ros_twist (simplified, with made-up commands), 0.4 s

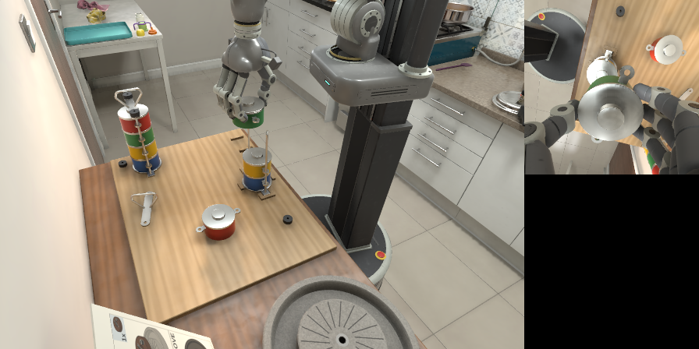R 417 163 290, 1 0 -100, 89 47 1, 77, tips 0 -52 176, 30 37 178, 0 48 178, -30 38 178. Base. Camera 569 918 701, -19 -74 -64, -97 24 1

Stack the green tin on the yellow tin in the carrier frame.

twist: {linear: {x: -0.040, y: -0.006, z: 0.001}, angular: {x: -0.01, y: 0.00, z: 0.17}}
gripper: {position: 0.063}
thumb: {thumb_x: 0.000, thumb_y: 0.000, thumb_z: 0.000}
index: {index_x: 0.000, index_y: 0.000, index_z: 0.000}
middle: {middle_x: 0.000, middle_y: 0.000, middle_z: 0.000}
ring: {ring_x: 0.000, ring_y: 0.000, ring_z: 0.000}
cmd_vel: {linear: {x: 0.000, y: 0.000}, angular: {z: 0.000}}
